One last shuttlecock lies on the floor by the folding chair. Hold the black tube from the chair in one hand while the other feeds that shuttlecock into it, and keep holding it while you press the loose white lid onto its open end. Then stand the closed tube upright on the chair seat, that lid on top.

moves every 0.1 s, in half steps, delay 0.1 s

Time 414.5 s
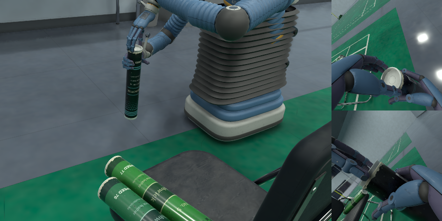C530 R481640615535493407407504465057t508509645i521584641m507578642r489582638e520660787 L479621623496599512557492582066t520472648i522390643m506390642r489377636e562567532

Li501500500
Li502499499
hold
Li500502500m499500500
Li499502501m499501500
L500498500t500499500m498501500e502500499
L501500502503500500500i499502501m499502500e502500499
hold
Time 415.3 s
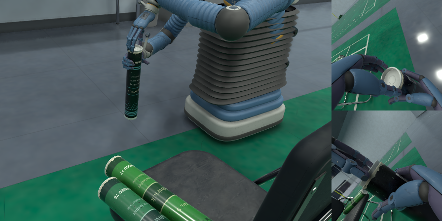C530 R481640615535493407407504465057t508509645i521584641m507578642r489582638e520660787 L479621623496599512557492582066t520472648i523390642m505390642r489377636e562566532

Li499503500m501503500
Rt504519501 L502498499
hold
hold
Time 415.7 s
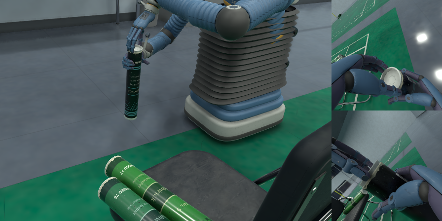C530 R481640615535493407407504465057t508509645i521584641m507578642r489582638e520660787 L479622624496599513557491581066t520472648i522391642m505391642r489377636e562566532

hold
Rt503516501i499482499m500499500
Rt503511501i499485500m500501500r500498500
Rt503508501i499487500
Rt503506500i499487499m501502500r500499500
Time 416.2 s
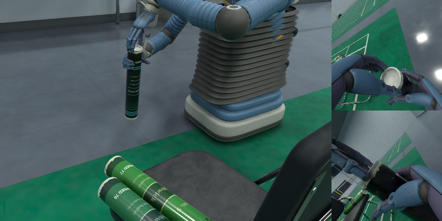C530 R481640615535493407407504465059t509507645i521584642m507578642r489581638e520660787 L479622623496599513557491581066t520472648i522391642m506391642r489377636e562566532

Rt503505500i500488499
Rt504505501i500489500m499500499
Rt504506501i500490500
Rt503506501i500491500
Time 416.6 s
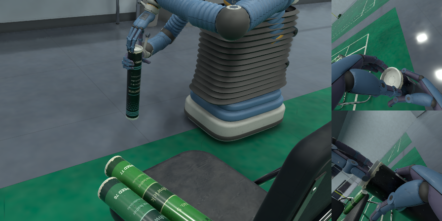C530 R481640615535493407407504465065t511502644i522584642m508579642r489581638e520660787 L479622623496599513557491581066t520472648i522391642m506391642r489377636e562566532

Rt501506501m499500500
Rt501506501r501500500
hold
L503498500500502500500
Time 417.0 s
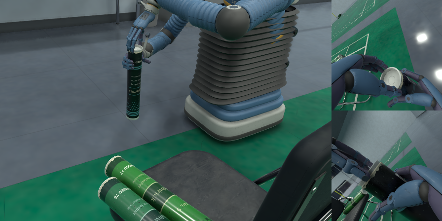C530 R481640615535493407407504465066t511501643i522584642m506579642r490581638e520660787 L479622624496599513557491581066t520472648i522391642m506391642r489377636e562566532

Rt501507501
L503498500500502500500
L502498499500504500500
L502498499500506500500
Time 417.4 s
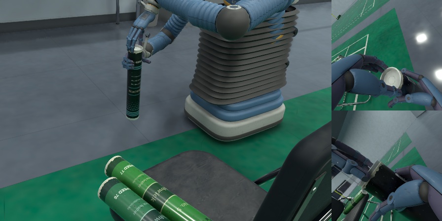C530 R481640615535493407407504465067t511500643i522584642m506579642r490581638e520660787 L479622624496599513558492581066t520472648i522391642m506391642r489377636e562566532

L504498499501506502500
L504498499501506502500
hold
L503498500500504500500
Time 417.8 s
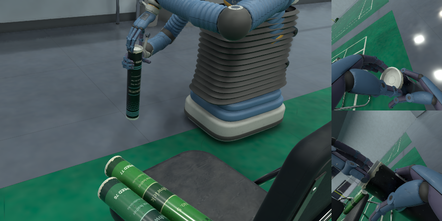C530 R481640615535493407407504465067t511500643i522584642m506579642r490581638e520660787 L480622623496599513562492578066t520472648i522391642m506392642r489377636e564566531

L503498500500506500500
L503498500500506500500
L503498500500506500500
Rt500508502m500501500 L503498500501506502500
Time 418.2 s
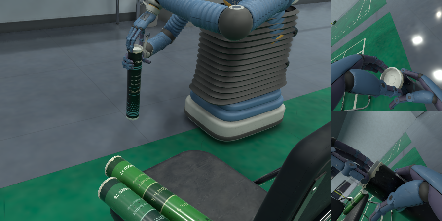C530 R481640615535493407406504465067t511500643i522584642m506579642r490581638e521660787 L480622623496599513564492576066t520472648i522391642m506392642r489377636e564566531

L504498499501506502500
L504498499500506500500
L503498500500506500500
L502496499500506500500
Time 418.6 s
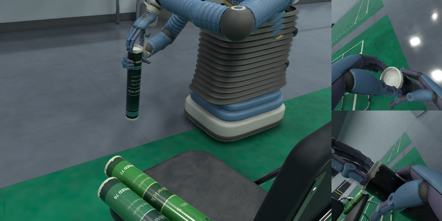C530 R481640615535493407406504465066t510501644i522584642m506580642r490581638e521660787 L480622623497599513568493573066t520472648i522391642m506392642r489377636e566566530

L502496499501506502500
L503496497501506502500
hold
Rt501508501 L503498500500504500500
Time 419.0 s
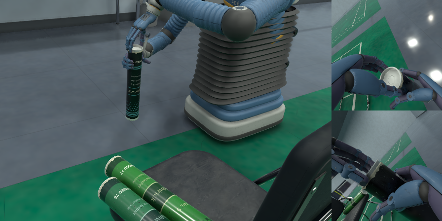C530 R481640615535493407406504465066t510501644i522584642m506580642r490581638e521660787 L480622623497599514571493570066t520472648i522391642m505392642r489377636e567566529

L503498500500506500500
hold
hold
L501496502500502500500
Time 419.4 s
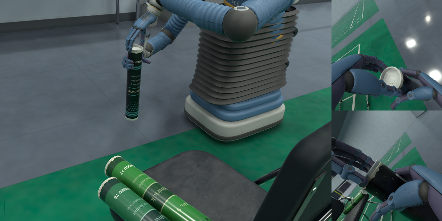C530 R481640615535494407406504465066t510501643i522584642m506580642r490582638e521660787 L481622623497599514573493568065t520472648i522391642m505392642r489377636e568566528

hold
hold
hold
L502496499
L502494499
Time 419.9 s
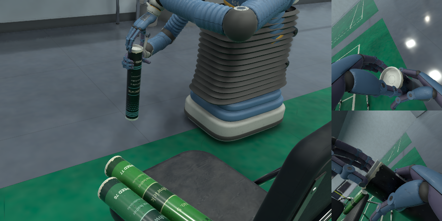C530 R481640615535493407406504465066t510501643i522584642m506580642r490582638e521660787 L481622623497599514573493568065t520472648i522391642m505392642r489377636e568566528

hold
Rt502508502i499491499r500500499 L503492500
hold
L502494499
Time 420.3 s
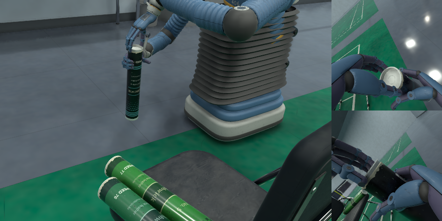C530 R481640615535494407407504465066t510501644i522584642m506580642r490582638e520660787 L481622623497599514573493568066t520472648i522391642m506392642r489377636e568566528

hold
Rt501508501
hold
hold
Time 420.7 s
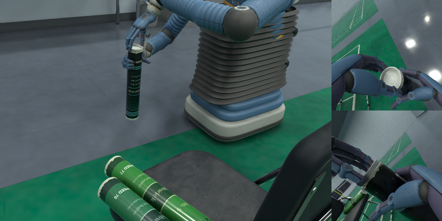C530 R481640615535494407407504465065t510502644i522583642m506580642r490582637e520660787 L481621623497599514573493568066t520472648i522391642m506392642r489377636e568565528

L501494502
L501492502
L502492499
L502492499500502500500i501499501m500498501
L502492499502504499500i502500501e505494496
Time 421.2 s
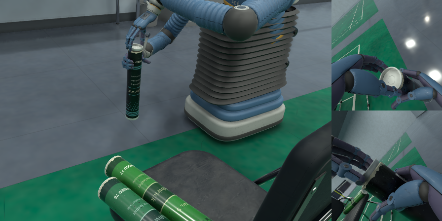C530 R481640615535494407407504465065t510502644i522584642m506580642r490582637e520660787 L481621623497599514573493568066t520472648i522391642m506392642r489377636e568565528

L502492499502506499500i503500501m501497500
L503494497500508500500i502502500m501500500
L503498497498508501500i501500500
L502496496500508500500i498499499m500501500
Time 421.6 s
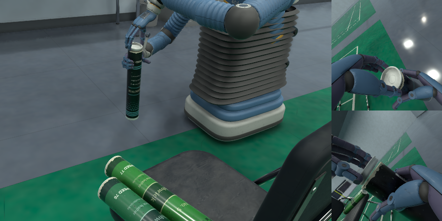C530 R481640615535494407407504465065t510502644i522584642m506580642r490582637e520660787 L481620622499599514576492564067t520472648i525390643m506389642r489377636e569563527

L502496499500510500500i497499499
L502496499501510502500i497498499
L503496497501508502500i499501500
L503496497500508500500m499501500
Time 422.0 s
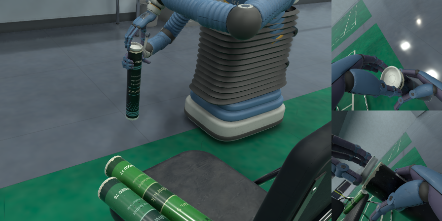C530 R481640615535494407407504465065t510502644i522584642m506580642r490582637e520660787 L481620622499599514580492559067t520471648i522388642m506390642r489377636e571563526

L503496500500508500500i501502501m499501499
L502498499500506500500i501503501
Li501504501
Li501505501
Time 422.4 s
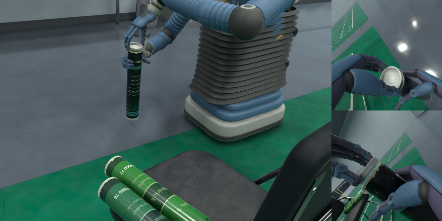C530 R481640615535494407407504465065t510502644i522584642m506580642r490582637e520660787 L481620622500599514583492555066t520471648i523389642m506390642r489377636e572563525

Lt500498500i501505501
Li500504501m501500501
L503496500i499503501
Rt500509501 Li498502500
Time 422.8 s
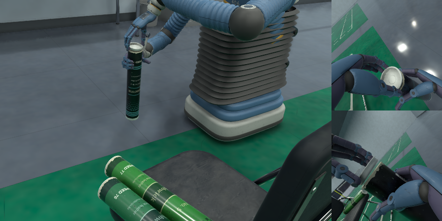C530 R481640615535494407407504465065t510502644i522584642m506580642r490582637e520660787 L481620621500599514584492554066t520473648i524392643m506391642r489377636e572563525

L501496502498502501500i497501500
L500496500497502500500
L500498500496500498500
L501498502496500498500
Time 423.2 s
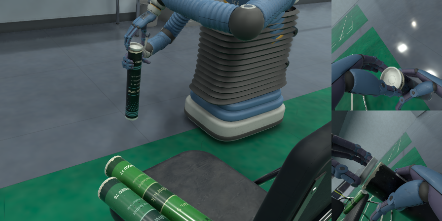C530 R481640615535494407407504465065t509502644i522584642m506580642r490582637e520660787 L481620621500599513584493554066t520472648i521391642m506391642r489377636e572563525

L501498502496500498500
L500498500496500498500
L500498500496500498500
hold
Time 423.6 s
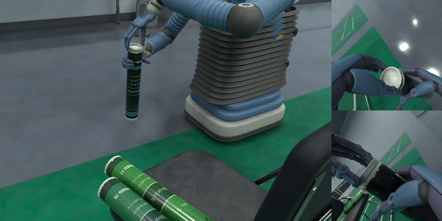C530 R481640615535494407407504465065t509502644i522584642m506580642r490582637e520660787 L481620621502599510584493554066t520472648i521391642m506391642r489377636e570562526

hold
Rt502508502r500501500
hold
hold
